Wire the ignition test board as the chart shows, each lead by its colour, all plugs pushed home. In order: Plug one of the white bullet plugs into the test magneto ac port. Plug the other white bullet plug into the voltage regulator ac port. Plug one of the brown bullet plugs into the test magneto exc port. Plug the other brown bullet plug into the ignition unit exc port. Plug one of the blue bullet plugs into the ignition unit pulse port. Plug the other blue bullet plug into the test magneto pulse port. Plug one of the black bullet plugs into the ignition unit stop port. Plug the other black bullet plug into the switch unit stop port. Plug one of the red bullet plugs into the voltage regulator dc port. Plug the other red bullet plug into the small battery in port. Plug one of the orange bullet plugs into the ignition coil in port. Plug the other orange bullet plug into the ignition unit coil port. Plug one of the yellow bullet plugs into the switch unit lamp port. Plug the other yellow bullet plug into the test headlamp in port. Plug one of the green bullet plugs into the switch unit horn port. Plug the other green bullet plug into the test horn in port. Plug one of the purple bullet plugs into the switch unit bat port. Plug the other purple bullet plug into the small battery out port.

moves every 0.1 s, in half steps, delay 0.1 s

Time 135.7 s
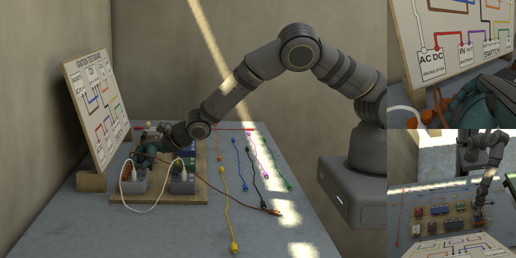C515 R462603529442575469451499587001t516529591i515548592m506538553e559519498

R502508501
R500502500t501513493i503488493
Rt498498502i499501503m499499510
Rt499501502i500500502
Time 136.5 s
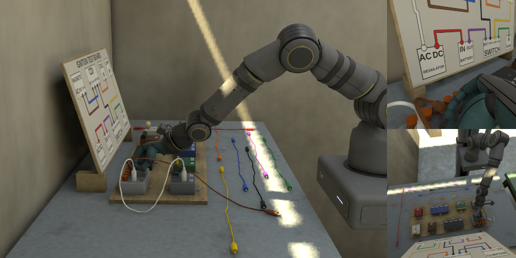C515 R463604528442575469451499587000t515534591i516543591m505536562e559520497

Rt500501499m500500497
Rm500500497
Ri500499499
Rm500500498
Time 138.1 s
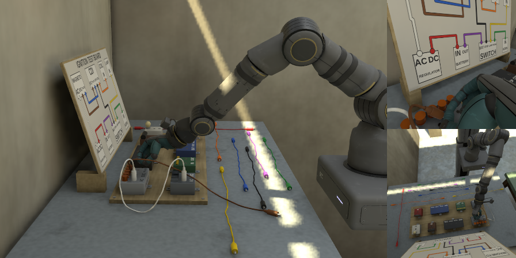C515 R465601530443576469451499587000t515533590i516543591m505537557e561516499

R498470503523478472500t500490502i498513501m500501503
R495472504525476468500t500490502i499512501m500501503
R495474504526474467500t500494500i499507500m500500502
R492476502527474465500m500500502
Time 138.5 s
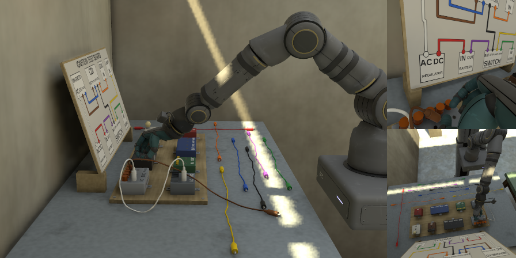C515 R465597530456585472442497581009t515524592i515554592m505537560e563513504

R491480499529474466500m500499502
R487484494529472466500
R484488492527472465500m500500501
R482492491527474465500
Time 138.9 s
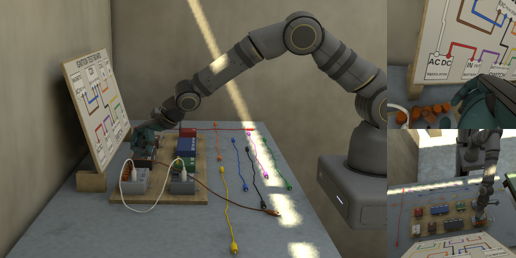C515 R465594531473594479432497573012t515522591i514557592m505537562e563512509

R480496490527474465500
R480500487526476467500
R481506485524476470500
R484516488521480475500
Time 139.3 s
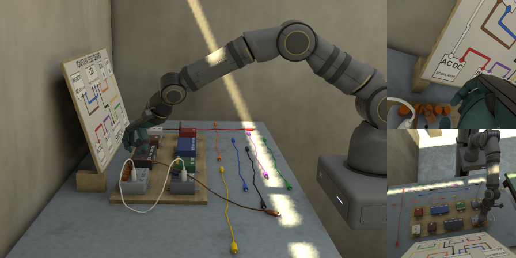C515 R462593529496600493421501562012t515522591i514557592m505537562e559517511

R486526489515486481500
R490524494
R495516497
R498506499501498498500
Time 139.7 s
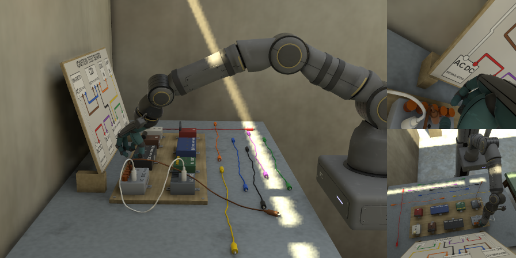C515 R460596528508600502417505555012t515522591i514557592m505537562e555525510

hold
hold
hold
R503502499498492503500
R503506499493482507500
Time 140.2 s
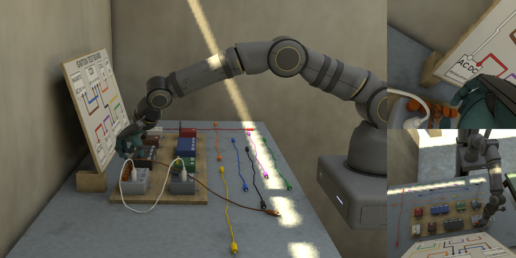C515 R460597528508600503416506554012t515522591i514557592m505537562e555525510

R504508500489470510500
R504510500485464512500
R504510500484460514500
R502510501486462515500
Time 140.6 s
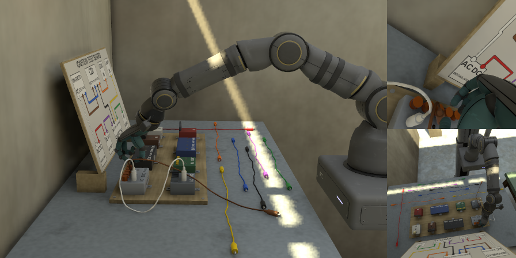C515 R460598527505600499410504544012t515522591i514557592m505537562e556522514

R501510503490470512500
R501514503492478509500
R502518501
R502520501496494502500
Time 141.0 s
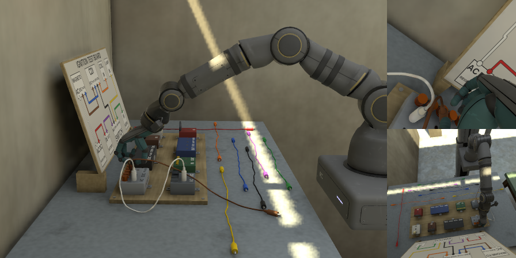C515 R460600527499600493404500527012t515522591i514557592m505537562e558521521

R500516500
R500512500
R500508500
hold
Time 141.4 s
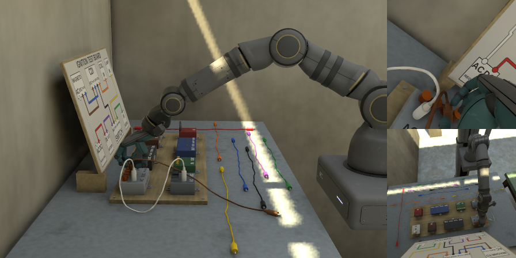C515 R460603527498600492403500524012t515522591i514557592m505537562e558522523

hold
hold
hold
Rt500505500i501495500
R501500503
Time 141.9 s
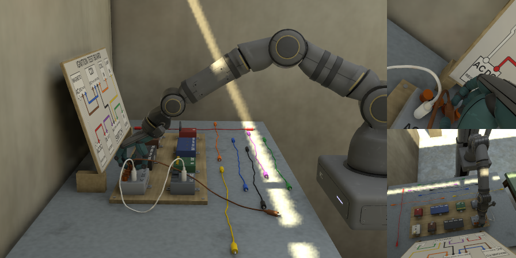C515 R461604527498600492403500524012t515522591i514557592m505537562e558522523

Ri500495500
Ri500495500
Rt500501500i500495500
Rt500502500i501495500
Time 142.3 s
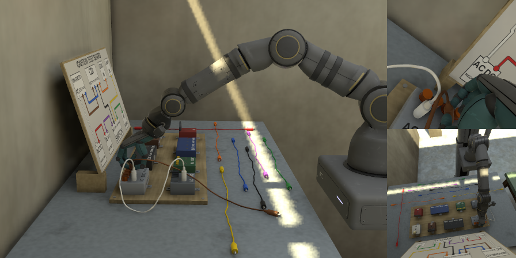C515 R461604527498600492403500524004t515527591i515550592m505537562e558522523

Rt500501498i500497498
Rt501507495i502493495m500500498
Rt502512493i503488492m500500497
Rt502513493i503488492
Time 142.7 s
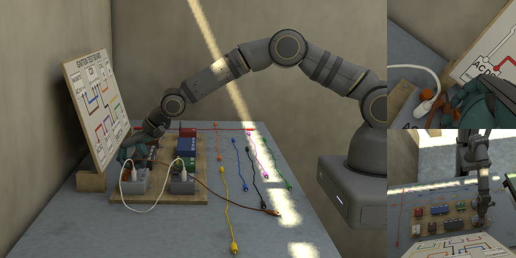C515 R461604527498600492403500525003t515527590i516548591m505537561e558522523

Rt502515493i503486492m500500497
hold
Rm500500497
R500498500t501515492i503486491
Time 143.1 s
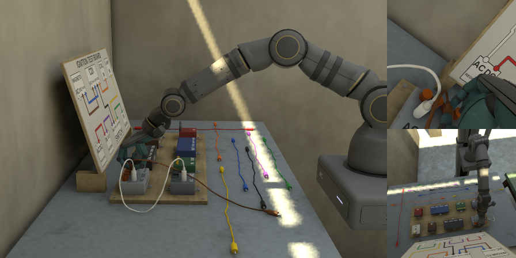C515 R461604527498600492403500525003t515527590i515548592m505537558e558522523

R500494500
R500490500m500500498
R500484500
R502480501
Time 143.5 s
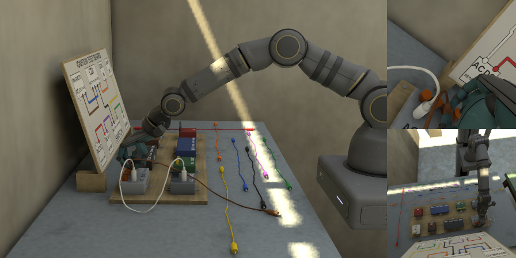C515 R460603527498600492403500524003t515527591i516548592m505537556e558522523

R502476501m500500498
hold
hold
hold
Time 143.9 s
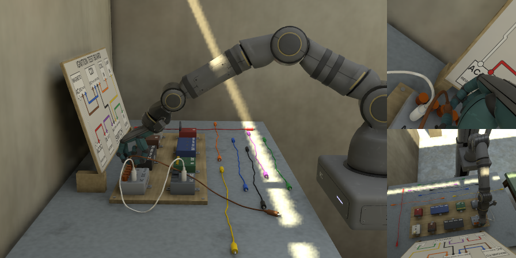C515 R461600527498600492403500524003t515527591i516548592m505537554e559521523

hold
R499498502
R499494502
R502470504499506502500
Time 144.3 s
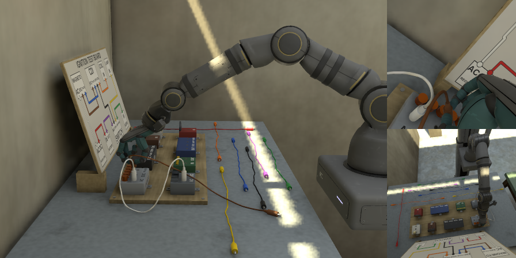C515 R461600527498600492403500524003t515527591i516548592m505537553e559521523

R506446506497512505500
R511430509495524511500
R512430510491534518500
R516440512486540522500
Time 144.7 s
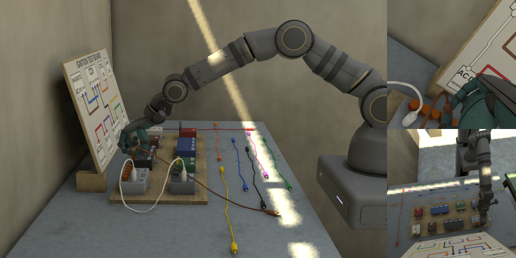C515 R461593528494599490405497531003t515527591i516548592m505537553e561517522

R518446516481542526500
R524454522477540528500
R528462527475536529500
R533478533472534529500
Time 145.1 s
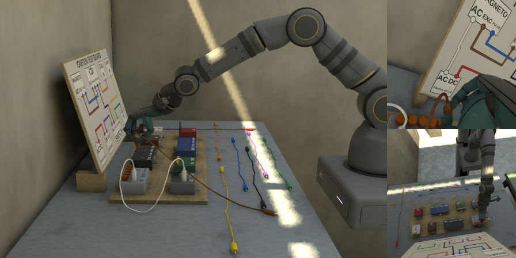C515 R464584530478596484415489551003t515527591i516548592m505537553e566509517

R537494538467530529500
R536514537463528529500
R532528535460524526500
R526540526456522524500
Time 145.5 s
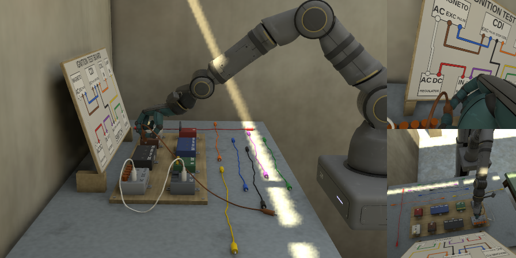C515 R468583535463589475425487564003t515527590i516548592m505537553e571504517

R519550519454518523500e498520563
R510560511459516519500e487530558
R501566503464512515500e479540548
R495560497
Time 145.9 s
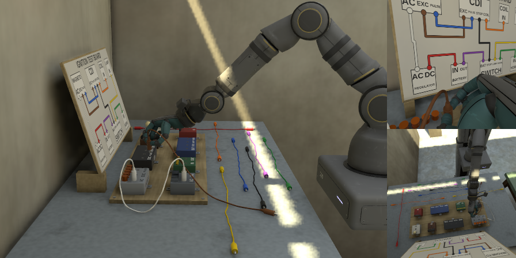C515 R470590538448575459434495575003t515527590i516548592m505537553e571506525

R492548495487504506500
R493530496
hold
hold
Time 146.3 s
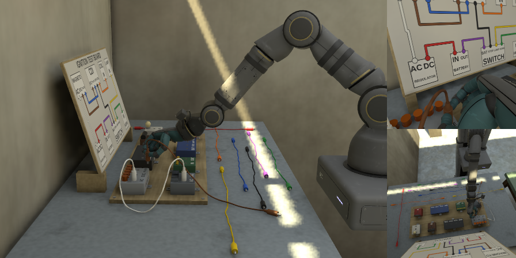C515 R469597537444570455436499577003t515527590i516548592m505537553e568511529

hold
hold
hold
hold
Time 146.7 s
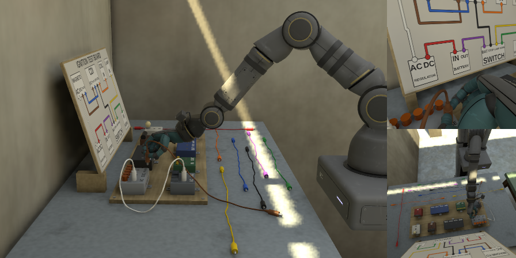C515 R469598537444570455436499577003t515527590i516548592m505537553e568512529

R486502484
R472504466
R461508454
R458512450
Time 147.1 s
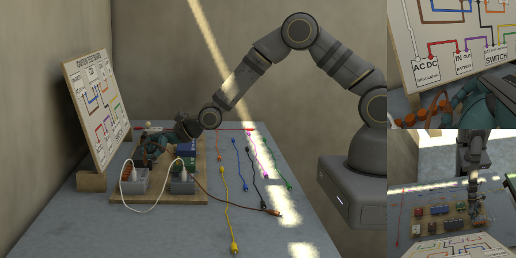C515 R467598534444570455436499577003t515527590i516548592m505537553e567512528

R469516464
R480518475499500502500i503485490m500501499
R490516489
R498512496
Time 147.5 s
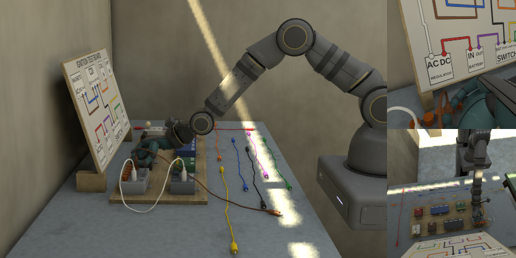C515 R462601529444569455436499577003t515527591i516548592m505537553e562515523

R500510500
hold
R500504500
R499504502
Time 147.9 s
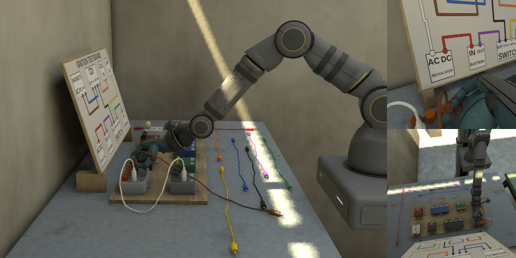C515 R462602528444569455436499577003t515527591i516548592m505538552e562517523

hold
hold
hold
Rt502519489i504482486
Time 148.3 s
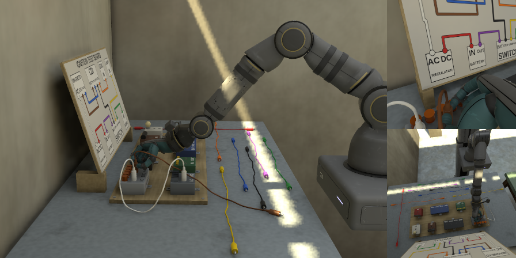C515 R462602528444569455436499577003t516527591i516548592m505538552e561517523

Rt502520488i504481485
R500504500
hold
R500506500
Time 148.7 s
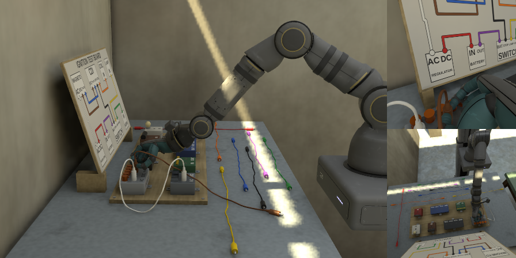C515 R462602528444569455436499577003t516527591i516548592m505538552e561517523

R500508500
R500510500
hold
hold
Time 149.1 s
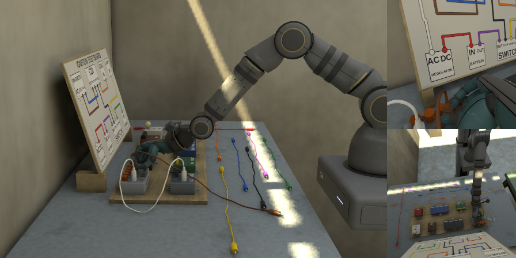C515 R462603528444569455436498577003t516527591i516548592m505538552e561517523

R498508499
hold
hold
hold
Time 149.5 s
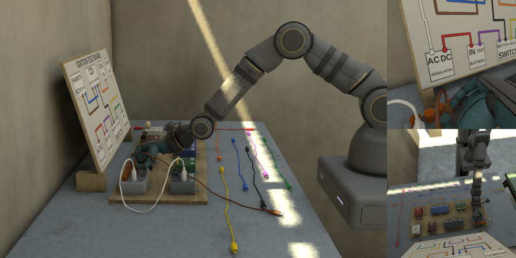C515 R462603528443569455436498577003t516527591i516548592m505538552e561517523

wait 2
R501508498
hold
R501510498
hold
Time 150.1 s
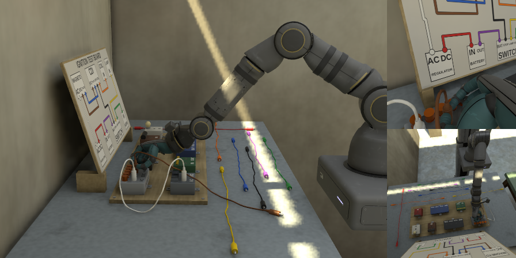C515 R462603528443569455436498577003t516527591i516548592m505538552e561517523

hold
R498510499
hold
hold
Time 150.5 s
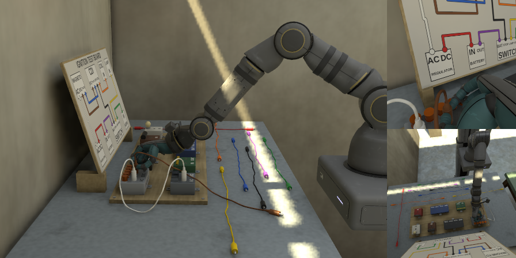C515 R462603528443569455436498577003t516527591i516548591m505538552e561517523

hold
R500506500t500511495i502489494
R500502500t499500500i500499500
R500500500t500499500i501501500
